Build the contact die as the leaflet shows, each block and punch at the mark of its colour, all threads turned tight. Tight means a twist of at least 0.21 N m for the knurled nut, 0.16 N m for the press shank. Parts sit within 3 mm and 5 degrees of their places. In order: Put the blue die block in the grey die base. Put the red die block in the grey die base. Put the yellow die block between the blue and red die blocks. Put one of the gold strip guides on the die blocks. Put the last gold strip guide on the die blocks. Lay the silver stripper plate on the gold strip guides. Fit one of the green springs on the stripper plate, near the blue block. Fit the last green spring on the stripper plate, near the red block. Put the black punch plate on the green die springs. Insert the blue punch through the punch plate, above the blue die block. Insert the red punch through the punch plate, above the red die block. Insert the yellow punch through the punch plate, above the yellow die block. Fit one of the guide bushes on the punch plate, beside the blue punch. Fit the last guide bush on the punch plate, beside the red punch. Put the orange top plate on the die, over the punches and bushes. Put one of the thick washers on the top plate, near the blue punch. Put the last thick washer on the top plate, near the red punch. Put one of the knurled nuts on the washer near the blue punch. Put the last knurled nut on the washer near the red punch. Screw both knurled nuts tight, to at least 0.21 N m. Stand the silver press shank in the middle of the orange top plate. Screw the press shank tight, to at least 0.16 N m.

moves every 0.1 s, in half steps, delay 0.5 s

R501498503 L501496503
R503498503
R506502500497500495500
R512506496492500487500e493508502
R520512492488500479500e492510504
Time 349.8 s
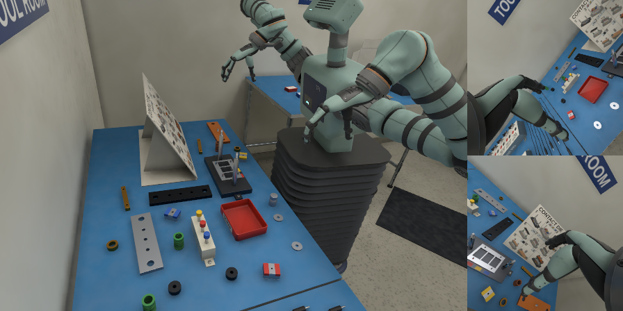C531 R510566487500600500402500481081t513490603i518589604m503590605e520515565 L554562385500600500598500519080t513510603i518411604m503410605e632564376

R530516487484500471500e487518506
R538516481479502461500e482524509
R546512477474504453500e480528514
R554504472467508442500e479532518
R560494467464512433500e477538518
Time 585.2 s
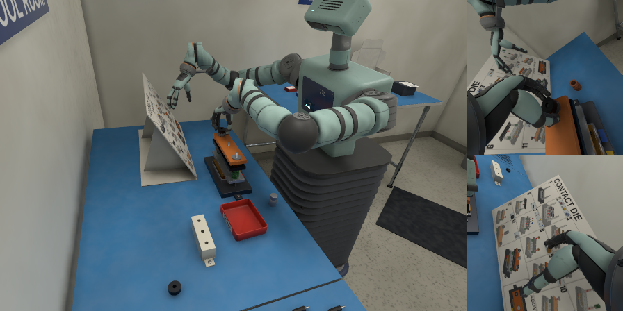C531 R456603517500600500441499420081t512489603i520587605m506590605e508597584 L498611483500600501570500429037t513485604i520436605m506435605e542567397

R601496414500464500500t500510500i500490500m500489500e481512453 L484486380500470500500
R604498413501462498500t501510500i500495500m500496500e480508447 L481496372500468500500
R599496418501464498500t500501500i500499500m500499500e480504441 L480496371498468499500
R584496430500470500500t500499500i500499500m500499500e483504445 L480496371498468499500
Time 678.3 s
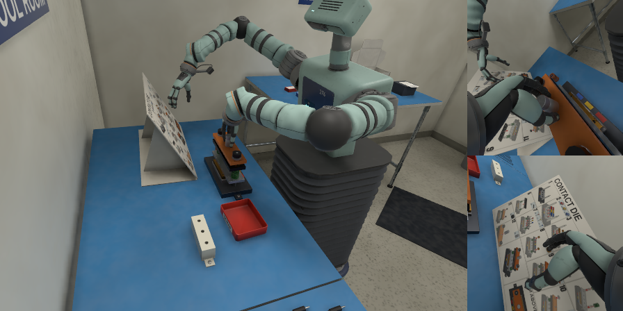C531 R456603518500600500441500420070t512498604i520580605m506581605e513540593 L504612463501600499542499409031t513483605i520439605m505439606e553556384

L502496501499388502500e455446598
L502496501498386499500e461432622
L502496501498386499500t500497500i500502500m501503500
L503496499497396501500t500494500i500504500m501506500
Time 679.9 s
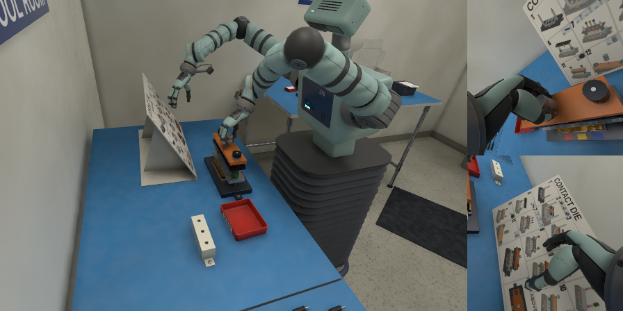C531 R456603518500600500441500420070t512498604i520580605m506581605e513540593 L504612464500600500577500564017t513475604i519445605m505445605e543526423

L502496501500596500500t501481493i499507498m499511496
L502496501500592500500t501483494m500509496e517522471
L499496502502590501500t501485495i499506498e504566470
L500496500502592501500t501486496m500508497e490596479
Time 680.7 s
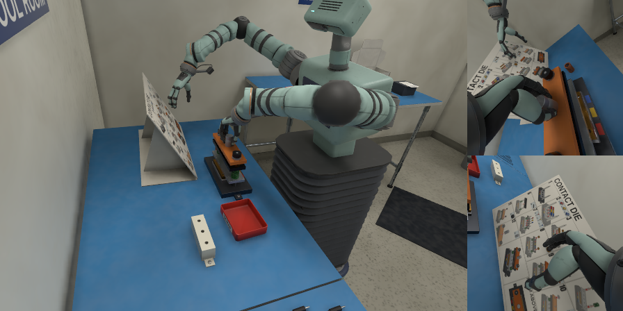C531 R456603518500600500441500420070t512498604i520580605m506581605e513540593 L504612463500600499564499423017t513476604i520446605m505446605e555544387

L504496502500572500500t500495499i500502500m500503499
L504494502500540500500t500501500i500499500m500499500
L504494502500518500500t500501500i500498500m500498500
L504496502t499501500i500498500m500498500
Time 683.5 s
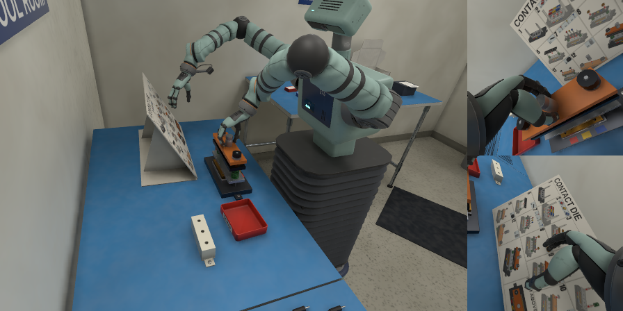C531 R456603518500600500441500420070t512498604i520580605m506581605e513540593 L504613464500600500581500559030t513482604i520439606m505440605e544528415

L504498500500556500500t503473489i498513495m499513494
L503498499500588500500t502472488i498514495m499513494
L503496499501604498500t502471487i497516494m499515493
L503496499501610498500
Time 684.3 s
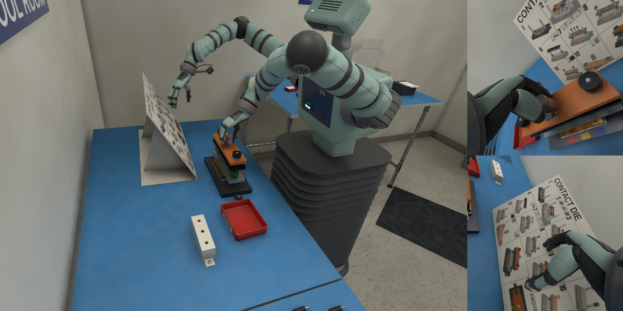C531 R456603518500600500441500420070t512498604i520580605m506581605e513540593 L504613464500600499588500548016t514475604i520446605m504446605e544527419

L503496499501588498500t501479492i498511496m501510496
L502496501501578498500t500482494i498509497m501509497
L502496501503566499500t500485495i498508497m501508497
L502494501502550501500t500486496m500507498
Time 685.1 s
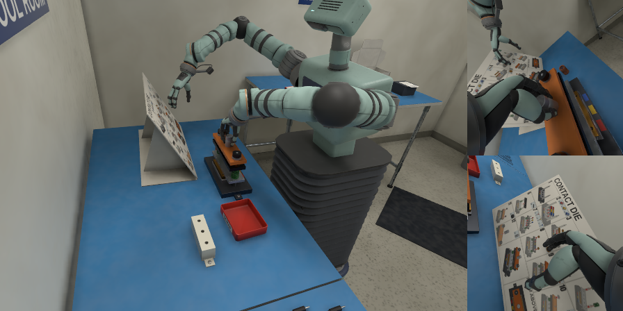C531 R456603518500600500441500420070t512498604i520580605m506581605e513540593 L504613463500600499555499416017t513476605i520447605m505446605e555544386

L504494500500536500500t500482494i498509497
L504494500500538500500m500508497
L502496501500536500500
L503496499500536500500
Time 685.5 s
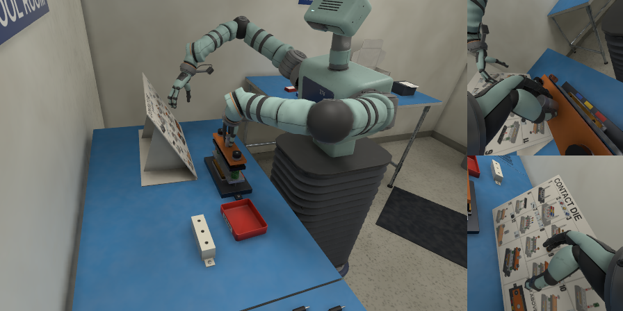C531 R456603518500600500441500420070t512498604i520580605m506581605e513540593 L504613463500600500526500403017t513476605i521447605m505446605e553553385

L503494499499536502500
L503494499500536500500t497481493m500508496
L504494500498538499500t496481493e478504527
L504494500498538499500t495481493i499510497
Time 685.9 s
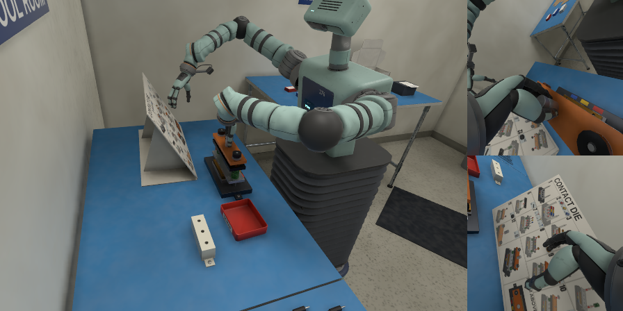C531 R456603518500600500441500420070t512498604i520580605m506581605e513540593 L504613464500600500498500400017t515476605i520447605m505447605e550559387

L503494499500532500500t494480493
L504494500499526502500t494479492i499511496m500509496
L504494500499518502500t493480492
hold
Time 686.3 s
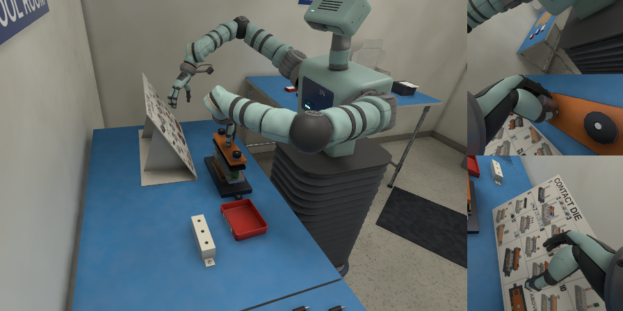C531 R456603518500600500441500420070t512498604i520580605m506581605e513540593 L504613463500600500471500404016t517475604i520447605m505447605e547562390

Lt491481493i498510497m501508497
hold
hold
Lt490482493i499509497m500507497
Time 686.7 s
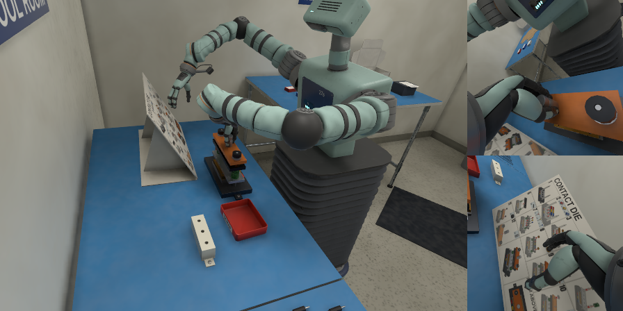C531 R456603518500600500441500420070t512498604i520580605m506581605e513540593 L504613463500600499451499413015t518475604i520447605m504448605e543563395

Lt489483494
L502490501t490484494i499508497m500506497
hold
Lt490485494i499507498
Lt490484494
Lt490482494i499509498m500507497
Lt494487496i499507498m500506498
Lt497495499i500502499m500502499
Lt500501500i500499500m500499500
Lt499501500i500499500
Lt499502500i500498500m500498500
Lt499501499i500498499m500498499
Lt498504499i500494499m500494499
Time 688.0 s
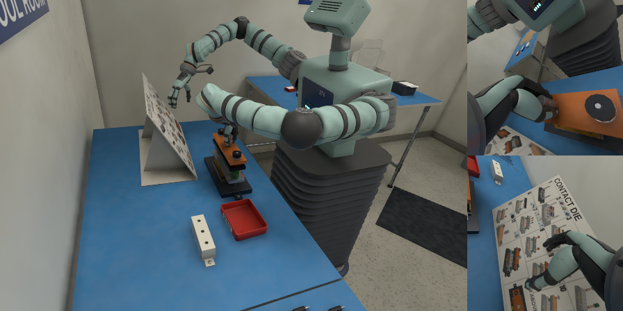C531 R456603518500600500441500420070t512498604i520580605m506581605e513540593 L504613463500600500450500414016t517475605i520447605m505447605e543563396

Lt496505499i500495500m500494500
Lt495504500
Lt497501500
L503498499500498500500m501500500
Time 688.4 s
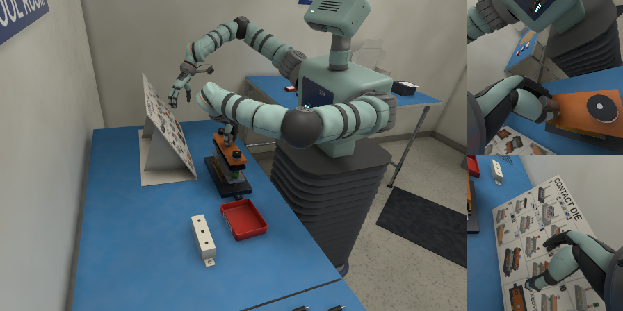C531 R456603518500600500441500420070t512498604i520580605m506581605e513540593 L504612464500600499449499414021t518479605i520444605m505445605e543563396

L503498499500482500500
L504496497500458500500
L504496497500428500500e535478457
L504496497499402502500t499500500
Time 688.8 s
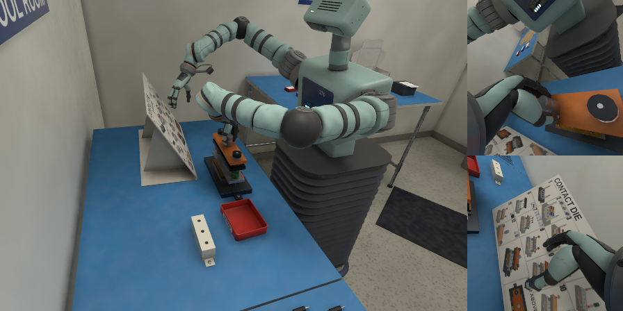C531 R456603518500600500441500420070t512498604i520580605m506581605e513540593 L504612464500600499449499414031t514483604i520439605m505439605e543563396

L504496497499390502500
L504496500501390503500
Re496502496 L504494502503402504500e521400515
L504496502502412501500
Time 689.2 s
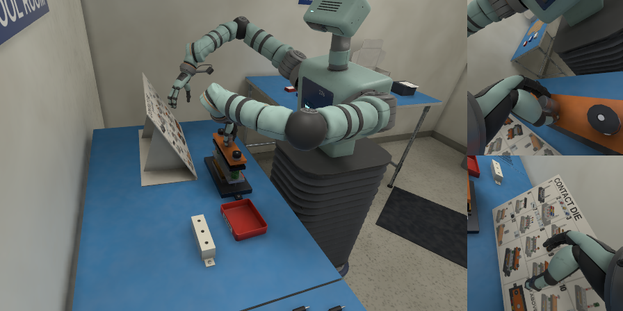C531 R456603518500600500441500420070t512498604i520580605m506581605e513540593 L504612464500600499470499405031t513483604i520439605m506439605e545562393

L504498502501416498500
L502496501500412500500
L501494498501416503500
L500494500500444504500
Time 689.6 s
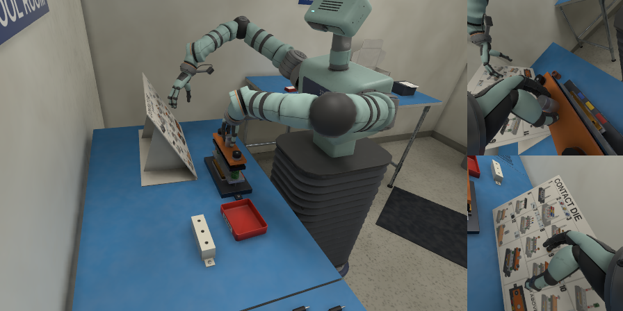C531 R456603518500600500441500420070t512498604i520580605m506581605e513540593 L504612463500600498548498412031t513483604i520439605m506439605e554549386

L500496500501474503500
hold
L503498499500498500500
hold
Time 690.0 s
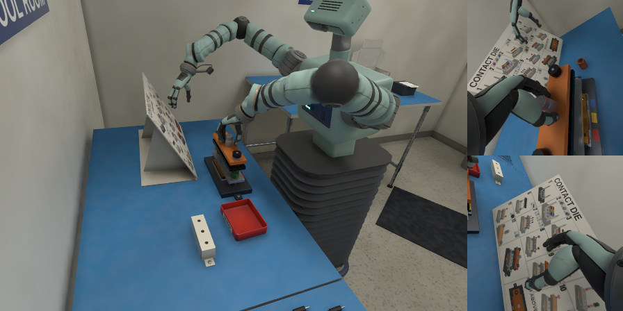C531 R456603518500600500441500420070t512498604i520580605m506581605e513540593 L505612464501600499591498459031t513483604i520439605m506439605e554536392

L503496499
Lt500496500i500504500m500504500
L503498499t500495500i500502500m500502500
L501500498t500500501i500501500m499500500
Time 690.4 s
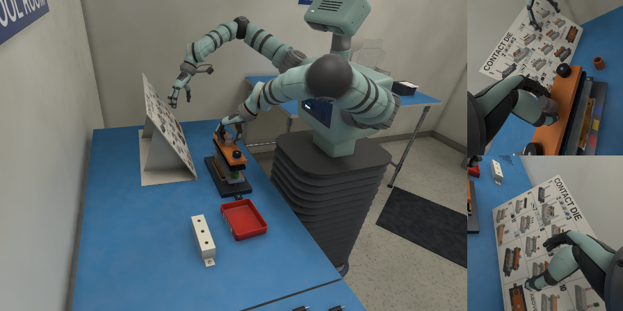C531 R456603518500600500441500420070t512498604i520580605m506581605e513540593 L504612464500600500597500477031t513483604i520439605m506439605e551534396

Lt500497500i500504500m500504500
Lt500496500i500505500m500505500
L503498499t500494500i500505500
Lt500500499i500505500m500505500
Lt501491498i499504499m500504499
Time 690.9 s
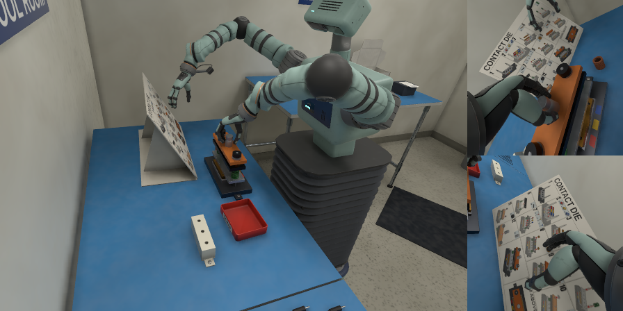C531 R456603518500600500441500420070t512498604i520580605m506581605e513540593 L504612464500600500597500477026t513480604i520442605m506442605e551534396

Lt502480493i499509497m499508496
Lt503470488i498513495m499512494
Lm499512494
L503496499500504500500t503471488i498514495m500513494
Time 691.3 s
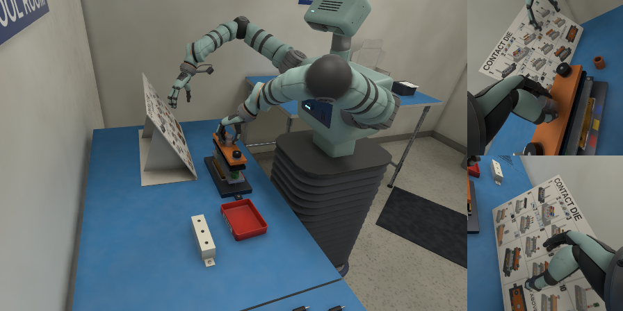C531 R456603518500600500441500420070t512498604i520580605m506581605e513540593 L504612464500600500597500477020t513478605i520445606m506445605e551534396

L503496499500508500500
L503496499500512500500
L503496499500516500500
L503496499500520500500
L504496502502520501500
L504496502502520501500
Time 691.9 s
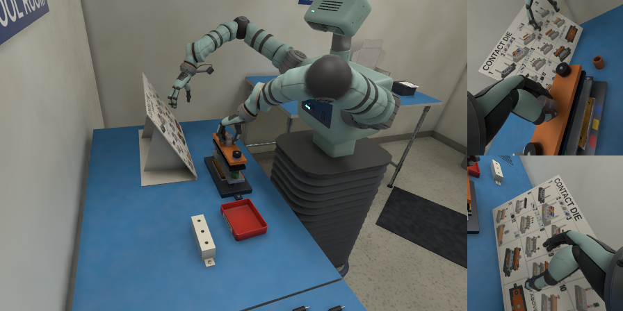C531 R456603518500600500441500420070t512498604i520580605m506581605e513540593 L504612464500600499597500476017t513476604i520447605m505447605e551535396

L504496502500520500500
L504496502500520500500
L504496502500520500500t498472488m499511495
L505496503500520500500
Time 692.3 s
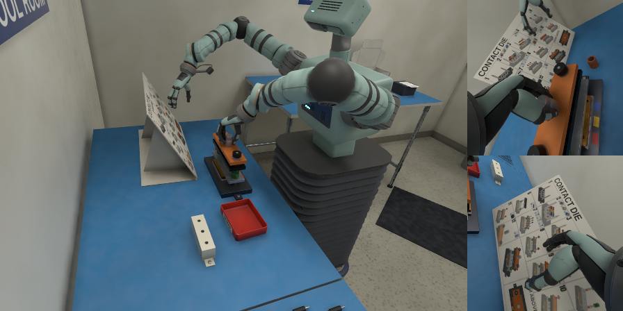C531 R456603518500600500441500420070t512498604i520580605m506581605e513540593 L504612463500600499594499465017t515476604i521447605m506447605e552535394

L505496503500520500500t496472488i497515494
L504496502502520501500
L504496502502520501500e503496499
L504496502500520500500t494472488
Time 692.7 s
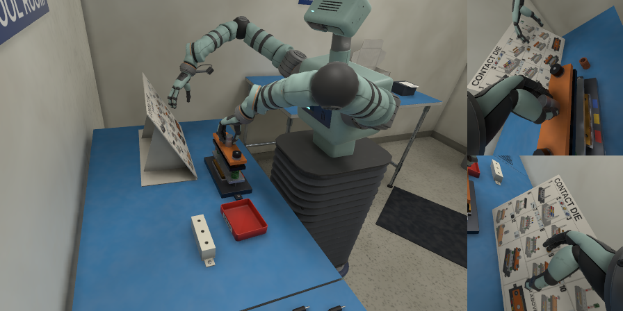C531 R456603518500600500441500420070t512498604i520580605m506581605e513540593 L504612463500600500588500452016t517476604i521446605m506448604e554536391

L504496502500520500500
L505496503500520500500t493473488
L505496503500518500500
L505496503502516501500t492473488
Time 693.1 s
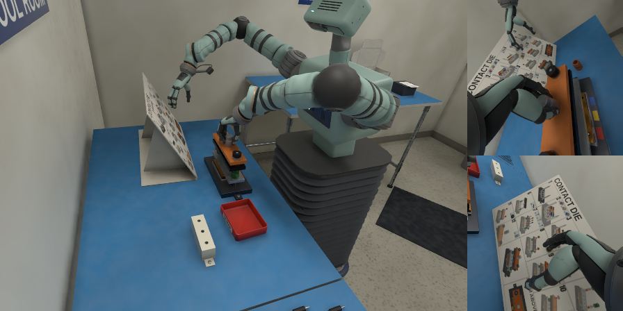C531 R456603518500600500441500420070t512498604i520580605m506581605e513540593 L504612463500600500580500440016t518476604i520446605m505448604e555537390

L505496503502512501500
L505496503500508500500t491473488
hold
L505496503500504500500
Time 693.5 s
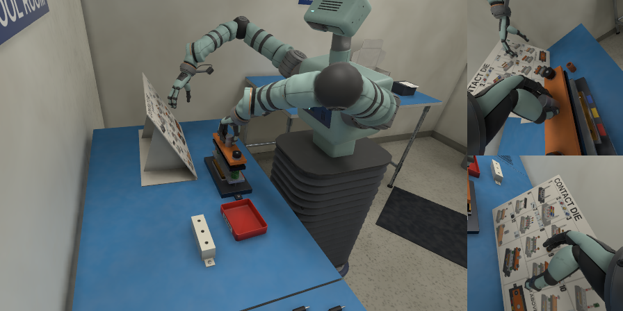C531 R456603518500600500441500420070t512498604i520580605m506581605e513540593 L504612463500600499570499429016t518475604i520446605m505448604e555536390

Lt489473488
hold
hold
Lt494482494i499510497m500507498
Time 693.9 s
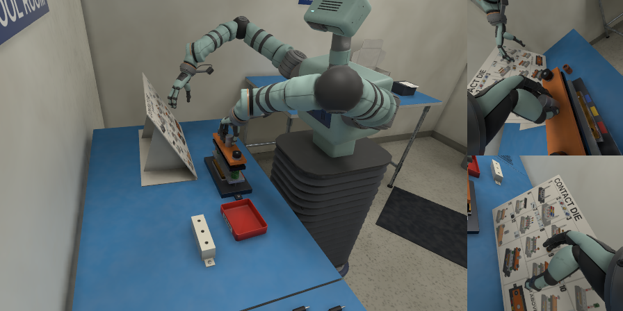C531 R456603518500600500441500420070t512498604i520580605m506581605e513540593 L504612463500600500565500424016t518475604i520446605m505448604e555537389

Lt498496499i500502499m500502499
Lt501501500i500499500m500499500
Lt501501500i500499500
Lt500501500i500498500m500498500
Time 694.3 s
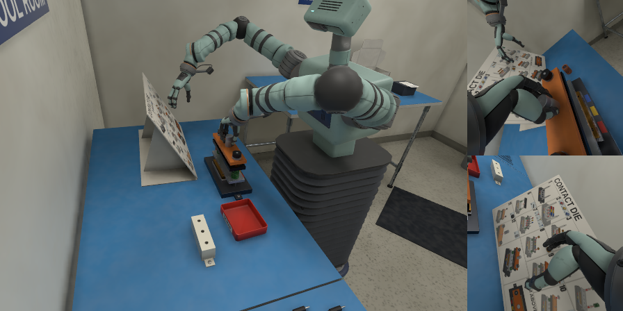C531 R456603518500600500441500420070t512498604i520580605m506581605e513540593 L504612463500600500564500423016t517476604i520446605m504448604e555538389

Lt500502500i500497500m500498500
Lt499505500i500495500m500494500
Lt497505500m501493500
L503498499t496503500i499497500
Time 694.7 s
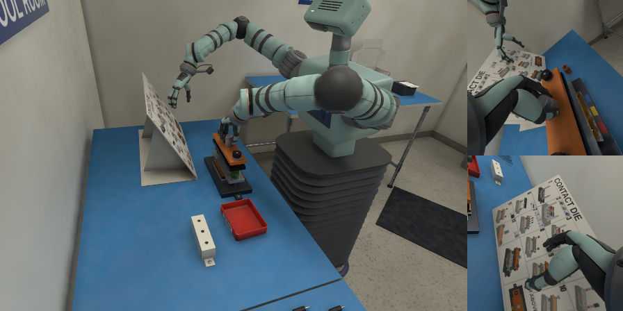C531 R456603518500600500441500420070t512498604i520580605m506581605e513540593 L504612463500600500564500423018t518477604i521445606m504447605e555538389

Lm501498500
Lt498500500
hold
Lt499500500
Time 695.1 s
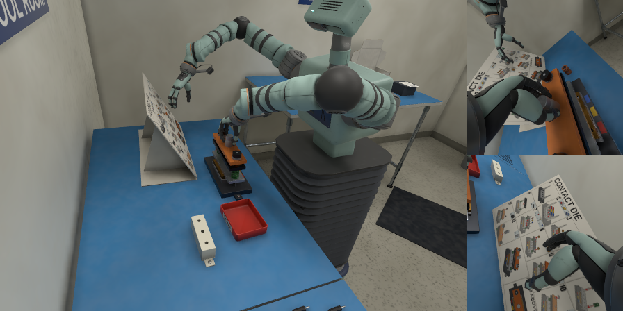C531 R456603518500600500441500420070t512498604i520580605m506581605e513540593 L504612464500600500563500423024t518480604i521441606m504444605e555538389

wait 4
L503500499
hold
hold
L504498500500480500500
L504498500500458500500e496486512
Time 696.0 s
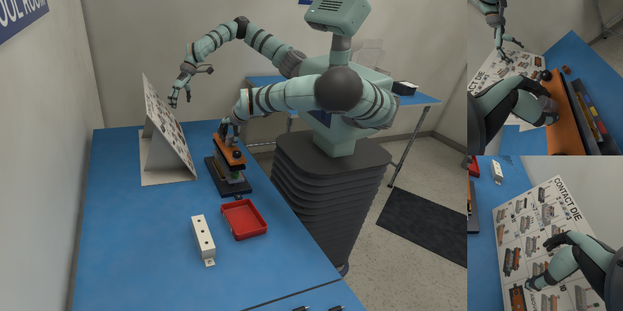C531 R456603518500600500441500420070t512498604i520580605m506581605e513540593 L504612463500600500563500423031t513483604i520438606m505439605e555538389

L504498500500434500500e488508510
L502496501499418502500
L500494500501432503500
L502494501501458503500t500498500i500503500m500502500
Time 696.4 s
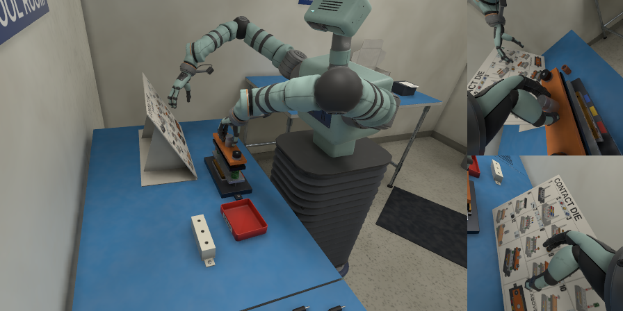C531 R456603518500600500441500420070t512498604i520580605m506581605e513540593 L504612463500600500563500423031t513483604i520438606m505439605e555538389

L504498500500480500500t500492500i500509500m500507500
Lt500495500i500503500m500504500
L503498499500498500500t500489498i500505499m500505499
Lt500501500i500505500m500503500
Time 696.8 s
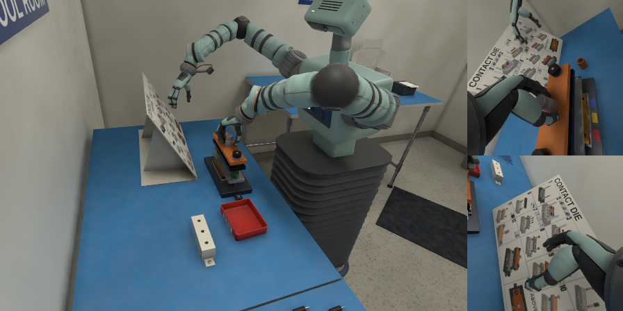C531 R456603518500600500441500420070t512498604i520580605m506581605e513540593 L504613463500600500591499458031t513483604i520438606m505439605e553537392

Lt500496499i500504499m500502499
Lt501485496i499508498m500507498
Lt503475491i498511496m499511496
Lt502480493i499508497m499508497
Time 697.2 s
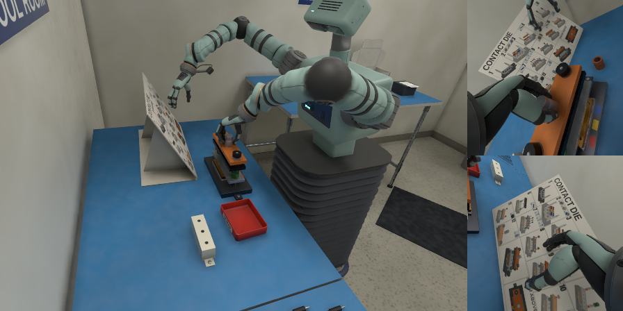C531 R456603518500600500441500420070t512498604i520580605m506581605e513540593 L504612464500600500597500477022t513478604i520444606m505444605e551535395

L504496497500504500500t502479493i499509497m500509496
L501496498500508500500i499510497
L501496498500512500500m500510496
L503496499500514500500t502478492i498511496
L503496499500516500500t501476491m499511496
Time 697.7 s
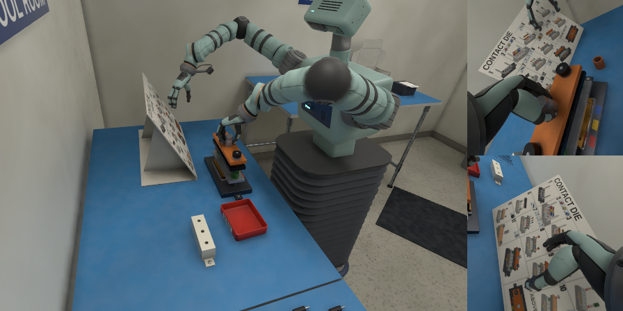C531 R456603518500600500441500420070t512498604i520580605m506581605e513540593 L504612464500600500597500477017t513476604i520447605m505446605e551535395

L503496499500520500500
L503496499502520501500t500480493i498510497m500508497
L503496499502518501500t500478491i498511496m500509496
L503496499500518500500t499475490i498512496m500511496
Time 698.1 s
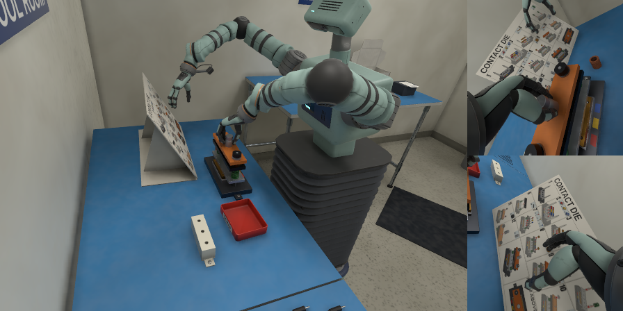C531 R456603518500600500441500420070t512498604i520580605m506581605e513540593 L504612464500600500596500470017t514476604i521447605m505446605e552536394

L502496501500520500500t499473489i498514495m500512495
L502496501500520500500
L503494499500520500500
L503494499500520500500t496473488
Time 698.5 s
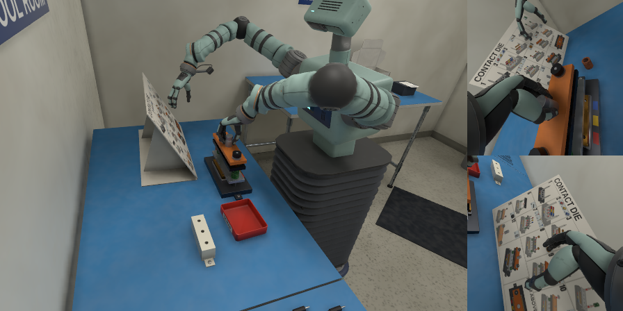C531 R456603518500600500441500420070t512498604i520580605m506581605e513540593 L504613464500600500591500458016t516476604i520447605m505446605e553537392

L504494502502518501500
L504494502502518501500
L504494502500520500500
L504494502499520502500t492474488
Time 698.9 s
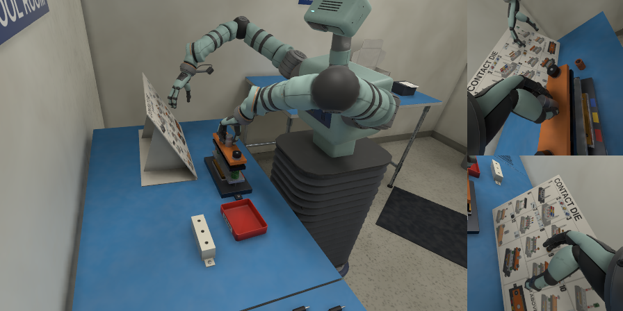C531 R456603518500600500441500420070t512498604i520580605m506581605e513540593 L504613463500600500583500445015t518475604i520447605m504448605e554538390

L504494502499520502500
L504494502500518500500
L504494502500514500500t489474488i498515494m501509495
L505494503500510500500
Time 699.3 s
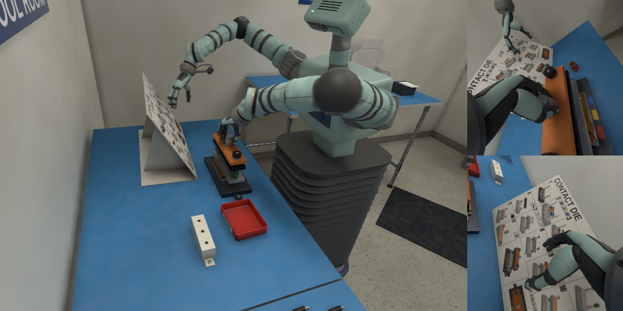C531 R456603518500600500441500420070t512498604i520580605m506581605e513540593 L504613463500600500575500434014t520475604i520447605m504448604e555538389

hold
L504494502500504500500t487474488
L504494500
Lt486474488i497514495
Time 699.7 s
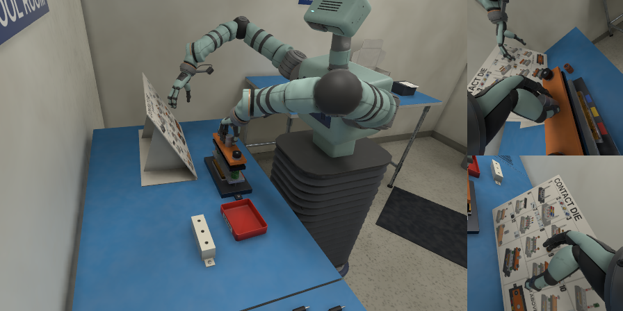C531 R456603518500600500441500420070t512498604i520580605m506581605e513540593 L504613463499600500566500425014t521474604i520446605m504449604e555539388

hold
hold
Lt494485495i499508497m500506497
Lt499499500i500501500m500501500
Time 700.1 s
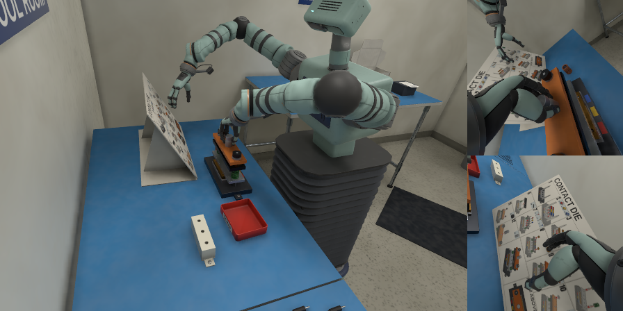C531 R456603518500600500441500420070t512498604i520580605m506581605e513540593 L504613463499600500564500423014t521474604i521447605m505448605e555540388

Lt500501500i500499500m500499500
Lt499502500i500499500m500498500
Lt499502500i500498500
Lt499502500i500498500m500498500
Lt496506500i500494500m500494500
Lt494505500i499495500m501494500
Lt494504500
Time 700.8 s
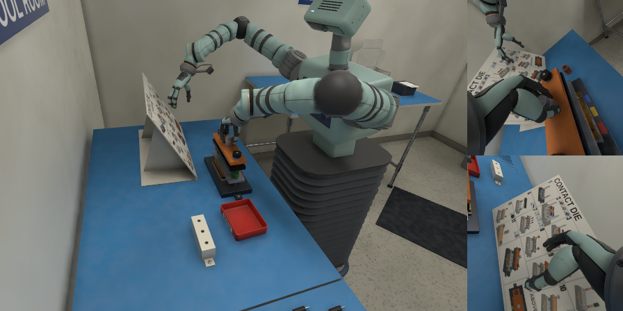C531 R456603518500600500441500420070t512498604i520580605m506581605e513540593 L504612464499600500564500423017t521476604i521446605m504446605e555540388

Lt496501500
Lt497501500
hold
hold
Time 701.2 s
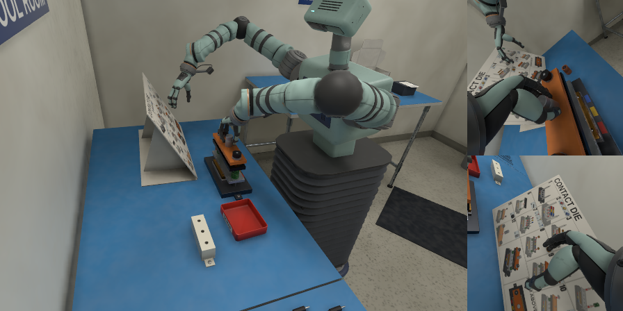C531 R456603518500600500441500420070t512498604i520580605m506581605e513540593 L504612463499600500563500423023t520479604i521443605m504443605e555540388

L503484499
L504468497
L501446485500496500500
L500432464500490500500t500503500i500497500m500497500e537468485
L497440431500484500500t500508500i500491500m500491500e554474469
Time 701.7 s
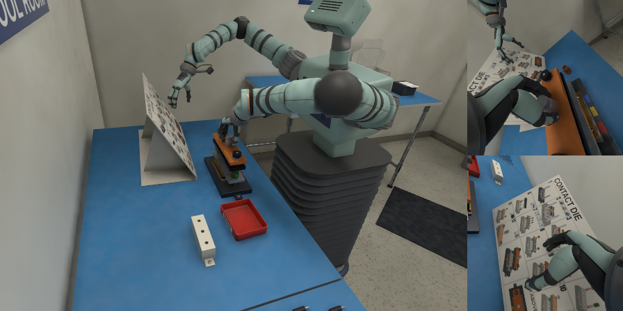C531 R456603518500600500441500420070t512498604i520580605m506581605e513540593 L504612463499600500563500423031t513483604i520439605m505439605e555540388

L494460401500476500500t500514500i500486500m500486500
L492480382500470500500t500517500i500484500m500484500
L490494372501468498500t500512500
L489498369498468499500
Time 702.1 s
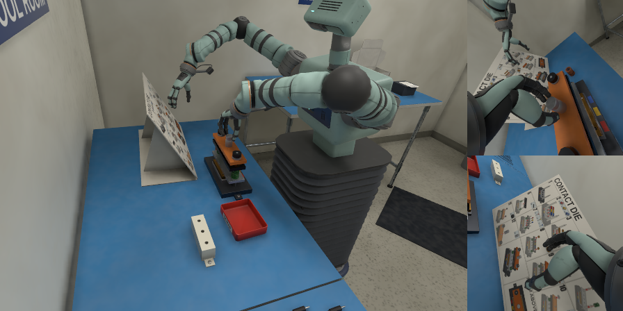C531 R456603518500600500441500420070t512498604i520580605m506581605e513540593 L504604461499600500565500424031t513483604i520439605m505439605e558537387

L489498369498468499500
L489498369498468499500
L489504374498468499500e538510483
L491518393498472499500e521510490
